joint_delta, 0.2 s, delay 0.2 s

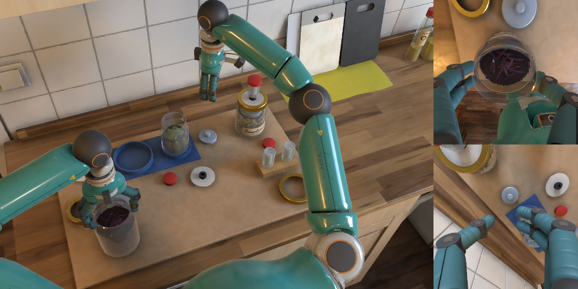R joints 150 49 -95 50 -64 107 69, 618 -162 200, 0 0 -100, -82 58 0, 31, tips 0 -24 145, 12 23 146, -12 23 146. L joints 152 81 -84 123 -54 96 -15, 376 175 141, -1 0 -100, 0 -100 0, 79, tips 0 48 146, 12 -49 147, -12 -49 147. Torso joints 325. Base. Camera -185 160 1021, 59 -25 -77, -37 -93 2

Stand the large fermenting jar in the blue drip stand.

R500501500502500500501501t500500500i500501500m500501500 L505499504493506507499482t500460491i500536494m500536494 B500500500
